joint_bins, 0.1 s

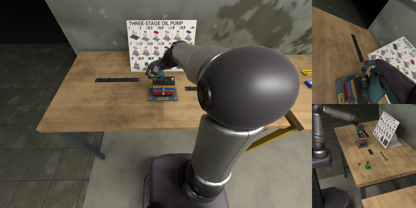R joints -39 13 -32 104 46 42 -67, 504 169 118, 0 0 -100, 68 74 0, 0, tips 12 36 107, 26 56 108, 7 45 69, -10 42 62, -22 40 56. Torso joints 569. Camera 13 156 594, 57 1 -82, 2 -100 0

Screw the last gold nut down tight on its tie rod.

128 128 128 128 128 128 128 0 129 128 128 128 128 128 128 128 128 128 128 128 128 128 128 128
